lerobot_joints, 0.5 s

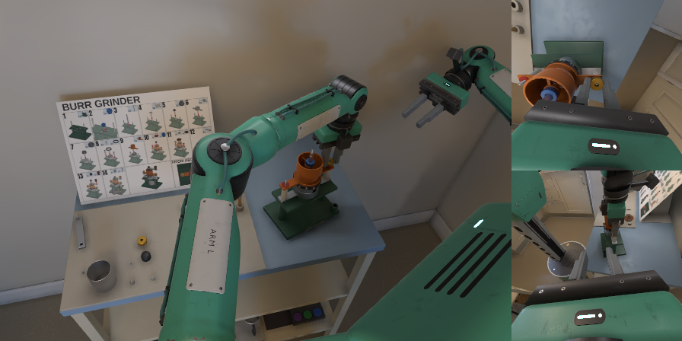R joints 92 47 -84 53 -31 107 -92, 665 -347 304, -31 82 -47, 93 36 1, 36. L joints 99 -9 -98 52 102 -87 -110, 668 -147 182, 1 0 -100, 18 -98 0, 24. Torso joints 588. Base. Camera 26 197 841, 69 -15 -71, -18 -98 3
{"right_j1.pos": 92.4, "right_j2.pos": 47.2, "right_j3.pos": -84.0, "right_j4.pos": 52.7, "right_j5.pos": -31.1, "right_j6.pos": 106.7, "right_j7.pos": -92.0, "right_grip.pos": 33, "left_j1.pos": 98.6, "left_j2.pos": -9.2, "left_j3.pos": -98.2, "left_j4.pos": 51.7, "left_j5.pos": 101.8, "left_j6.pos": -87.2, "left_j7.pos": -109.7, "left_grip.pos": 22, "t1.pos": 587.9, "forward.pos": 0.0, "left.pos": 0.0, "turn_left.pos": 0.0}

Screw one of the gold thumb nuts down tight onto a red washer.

{"right_j1.pos": 92.4, "right_j2.pos": 47.2, "right_j3.pos": -84.0, "right_j4.pos": 52.7, "right_j5.pos": -31.1, "right_j6.pos": 106.6, "right_j7.pos": -92.0, "right_grip.pos": 33, "left_j1.pos": 97.5, "left_j2.pos": -9.3, "left_j3.pos": -96.2, "left_j4.pos": 51.0, "left_j5.pos": 100.2, "left_j6.pos": -88.6, "left_j7.pos": -161.7, "left_grip.pos": 0, "t1.pos": 588.6, "forward.pos": 0.0, "left.pos": 0.0, "turn_left.pos": 0.0}
